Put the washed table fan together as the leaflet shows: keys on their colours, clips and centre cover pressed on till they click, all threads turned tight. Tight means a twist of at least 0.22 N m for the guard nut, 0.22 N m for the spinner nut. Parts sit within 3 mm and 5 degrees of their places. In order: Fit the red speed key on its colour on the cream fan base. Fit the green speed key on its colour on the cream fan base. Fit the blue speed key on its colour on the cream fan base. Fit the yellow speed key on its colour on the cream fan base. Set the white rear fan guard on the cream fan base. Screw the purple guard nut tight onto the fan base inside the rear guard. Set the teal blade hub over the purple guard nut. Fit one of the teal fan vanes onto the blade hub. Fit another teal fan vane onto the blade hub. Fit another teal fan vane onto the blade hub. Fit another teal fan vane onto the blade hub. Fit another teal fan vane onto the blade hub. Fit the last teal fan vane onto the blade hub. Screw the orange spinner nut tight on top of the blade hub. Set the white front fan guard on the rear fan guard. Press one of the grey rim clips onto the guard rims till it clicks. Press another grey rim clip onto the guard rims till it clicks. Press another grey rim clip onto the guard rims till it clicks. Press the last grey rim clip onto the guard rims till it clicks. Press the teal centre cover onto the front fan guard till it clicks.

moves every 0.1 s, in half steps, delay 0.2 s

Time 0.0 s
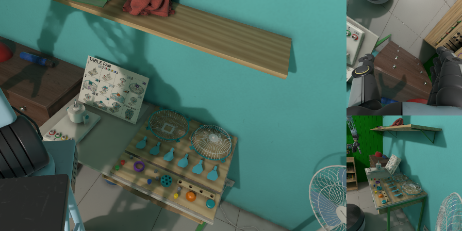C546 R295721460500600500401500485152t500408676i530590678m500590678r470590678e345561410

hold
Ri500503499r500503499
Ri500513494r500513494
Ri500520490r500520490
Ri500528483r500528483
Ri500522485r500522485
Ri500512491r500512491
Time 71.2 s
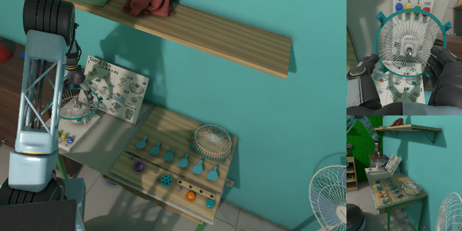C546 R407728492500600500405500531128t500422676i530572678m500573678r470572678e430582405

R616514412497468500500t500508500i500489500m500489500r500489500
R615522414499466499500t500509500i500489500m500489500r500489500
R613532415499464499500t500509499i500488500m500488500r500489500
R611542415500464500500t500510500i500495500m500489500r500495500
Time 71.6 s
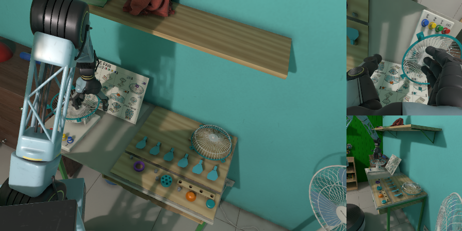C546 R430729474499600500400499510107t500430676i530559678m500560678r470559678e442576394

R608550418500462500500t500510500i500495500m500495500r500495500
R606558419499462499500t500510500i500496500m500496500r500496500
R602566424499462499500t500511500r500496500
R598572425499464499500t500506500i500496500m500495500r500496500
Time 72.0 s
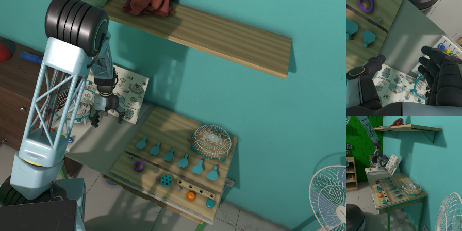C546 R455740455499600500402499480084t500442676i530550678m500549678r470550678e455577388

R594574429500464500500t500519498i500488499m500489499r500488499
R587570434500466500500t500501500i500500501m500501500r500499500
R578564440500468500500t500503500i500501500m500502500r500501500
R570558448499470499500t500495500i500506500m500506500r500505500
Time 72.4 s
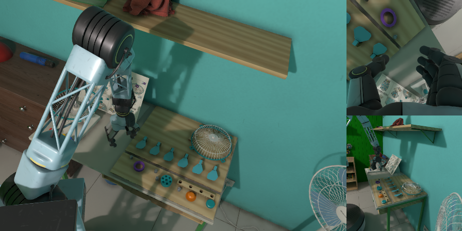C546 R472753442498600499409498458065t500453676i530542677m500542678r470543678e472583387

R560552455499472499500t500498500i500503500r500503500
R549548461499474499500t500498500
R539542468501478499500
R529536478501484499500
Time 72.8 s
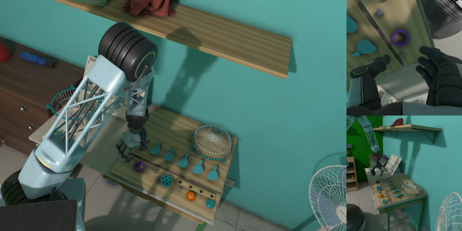C546 R486765432498600498420497440073t500451676i530547678m500547678r470547678e484591386

R518530487
R510522493499498499500
hold
R500502500
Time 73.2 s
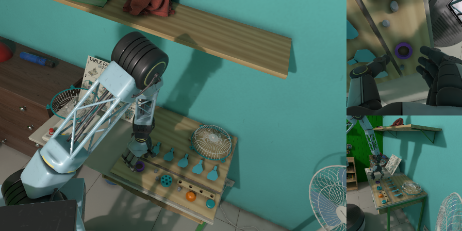C546 R491772428498600498426498433074t500451676i530548678m500548678r470547678e488595388

hold
hold
R500512500
R501526501501498501500
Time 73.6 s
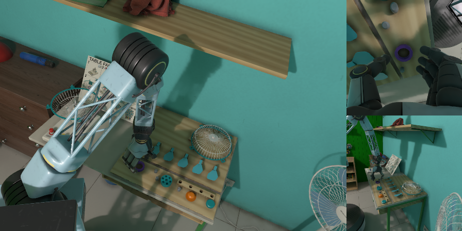C546 R491773428499600498426498433074t500451676i530548678m500548678r470547678e488595389

R501534501
R500532500
R497526500
R500520500t500502500i500498500m500498500r500498500
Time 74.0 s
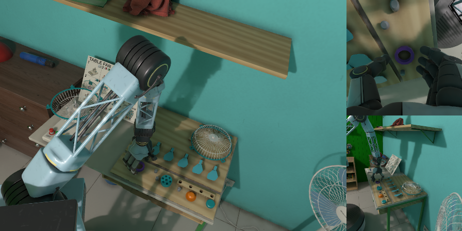C546 R492778428498600498427497432074t500451676i530548678m500548678r470547678e490599393

R500512500t500505500i500495500m500495500r500495500
R500506500t500509500i500491500m500491500r500491500
Rt500511500i500489500m500489500r500489500
R500502500t500512500i500488500m500489500r500488500
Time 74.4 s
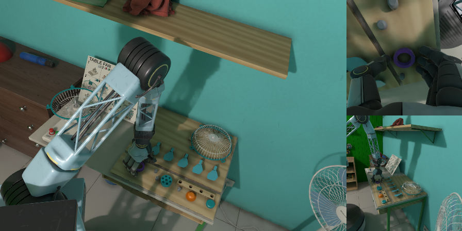C546 R492781428498600498427498432066t500454676i530543678m500544678r470543678e490602396

Rt500512500i500488500m500488500r500488500
Rt500502500i500500499m500499500r500501500
Rt500506498i500501499m500497499r500502499
Rt500511497i500500499m500493498r500500499
